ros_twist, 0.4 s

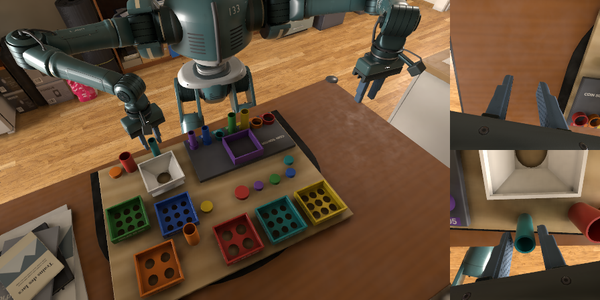R 336 -264 83, 0 0 -100, 45 -89 0, 34. L 424 369 196, 1 1 -100, 10 -100 -1, 33. Base. Camera 913 -119 683, -63 9 -77, 21 98 -5

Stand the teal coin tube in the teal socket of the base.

right_twist: {linear: {x: 0.000, y: 0.000, z: -0.001}, angular: {x: 0.00, y: 0.00, z: 0.00}}
right_gripper: {position: 0.000}
left_twist: {linear: {x: 0.000, y: 0.000, z: 0.000}, angular: {x: 0.00, y: 0.00, z: 0.00}}
left_gripper: {position: 0.033}
cmd_vel: {linear: {x: 0.000, y: 0.000}, angular: {z: 0.000}}
